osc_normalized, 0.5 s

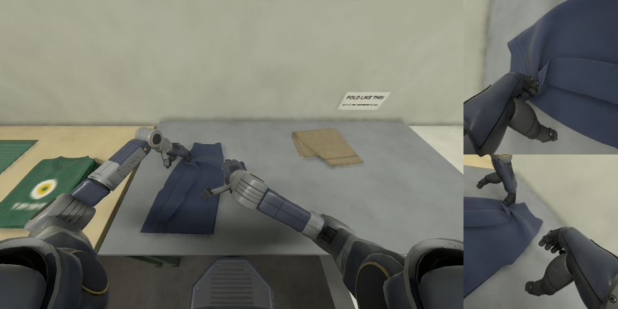R 417 13 977, 16 5 -99, 95 26 17, 75, tips 15 2 124, 21 91 125, 4 92 125, -13 92 122, -27 91 109. L 567 267 881, 1 32 -95, -57 78 26, 84, tips 15 3 125, 21 -97 126, 3 -96 125, -13 -97 122, -27 -95 107. Base. Head 0 50. Camera 111 1 1493, 64 0 -77, 0 -100 0

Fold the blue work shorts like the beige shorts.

[0.000, 0.000, 0.000, 0.000, 0.000, 0.000, -0.56, 0.000, 0.000, 0.000, 0.000, 0.000, 0.000, 0.000, 0.000, 0.000, 0.000, 0.000, 0.000, 0.000, 0.000, 0.000, -0.221, 0.077, -0.002, -0.015, 0.011, 0.013, -0.74, 0.000, 0.000, 0.000, -0.007, -0.002, -0.001, 0.000, 0.000, 0.000, 0.000, 0.000, 0.000, 0.000, 0.000, 0.000, 0.000, 0.000, 0.000, 0.000, 0.000]
